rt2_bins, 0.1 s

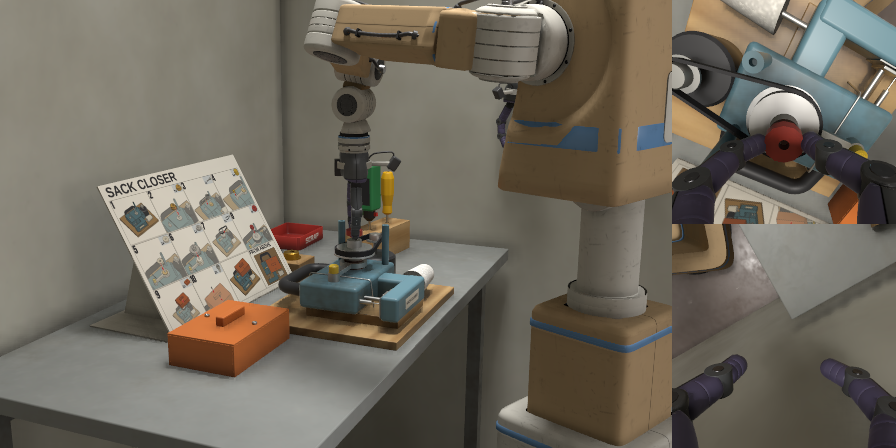R 483 -397 250, 5 -2 -100, 99 -14 5, 58, tips 0 -38 146, 0 37 147. L 439 169 146, 0 0 -100, -80 61 0, 24, tips 0 21 146, 0 -20 147. Base. Camera -679 1217 512, 72 -65 -23, -67 -74 0

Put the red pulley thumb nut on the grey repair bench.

0 128 128 128 128 128 128 137 128 128 128 128 128 128 128 128 127 127 128 164 236 128 128 128 128 128 128 128 128 128
